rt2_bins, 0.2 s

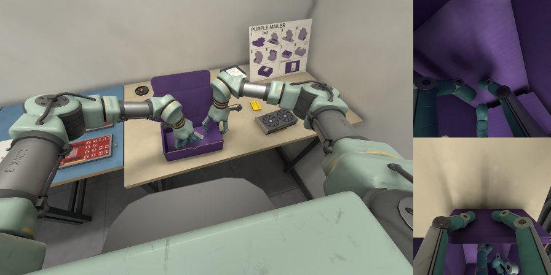R 528 -161 47, 0 7 -100, -88 48 3, 44, tips 0 -23 147, 23 15 147, -35 19 147. L 502 -35 18, 2 -26 -97, 100 1 2, 10, tips 0 -1 146, 16 -10 109, -17 -9 108. Base. Head -13 55. Camera 95 -17 628, 55 -12 -82, -22 -98 0

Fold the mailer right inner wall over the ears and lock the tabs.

0 128 128 128 128 128 128 205 128 129 128 128 128 128 137 124 129 128 128 128 128 128 128 225 128 128 128 128 128 128 128 128 128 128 128 128 128 128
